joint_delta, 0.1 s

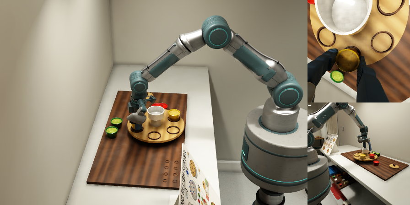R joints -7 44 87 -10 47 -7, 659 52 955, 5 -12 -99, -35 93 -13, 55. Torso joints 230. Base. Camera 414 1546 2026, 10 -84 -53, -99 -11 0

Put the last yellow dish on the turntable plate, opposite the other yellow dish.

R500506499498496501491 B500500500
